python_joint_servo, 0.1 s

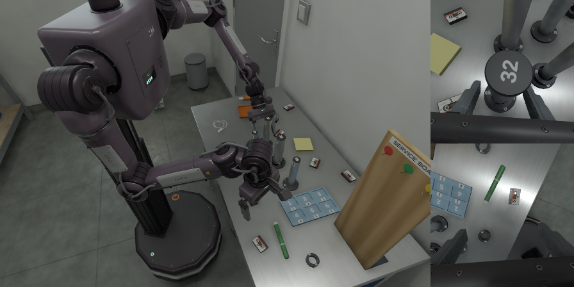R joints 7 3 -10 107 13 -108 32, 480 -184 196, 9 2 -100, -56 -83 -7, 110. L joints 57 66 -106 93 -13 7 -125, 463 251 67, 35 -50 -79, -82 -58 0, 65. Torso joints 875. Base. Camera 488 -572 843, -22 66 -71, 97 24 -7
right.servo_j([0.115, 0.049, -0.172, 1.876, 0.226, -1.890, 0.556])
right.gripper.move(0.110)
left.servo_j([1.001, 1.156, -1.843, 1.626, -0.225, 0.115, -2.176])
left.gripper.move(0.065)
torso.move(0.875)
base.move(0.000, 0.000, 0.000)

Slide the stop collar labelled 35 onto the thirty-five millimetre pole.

right.servo_j([0.113, 0.050, -0.173, 1.878, 0.226, -1.890, 0.557])
left.servo_j([0.941, 1.086, -1.850, 1.528, -0.163, 0.135, -2.189])
